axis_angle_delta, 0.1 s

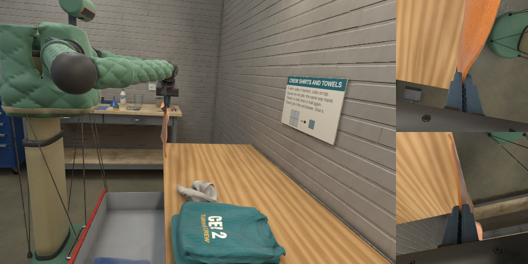R 571 -211 1208, -1 50 -87, -100 0 1, 3. L 571 193 1195, 0 -9 -100, -100 0 0, 3. Base. Camera 542 -1461 1387, 16 96 -24, 99 -14 7

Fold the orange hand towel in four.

right position: -1.0 -0.1 -1.4; rotation: -0.12 -0.21 0.97 0.1; gripper: 0.2
left position: -0.9 0.1 -1.2; rotation: 0.14 -0.02 -0.99 0.2; gripper: 0.1
base: 0.0 0.0 0.0
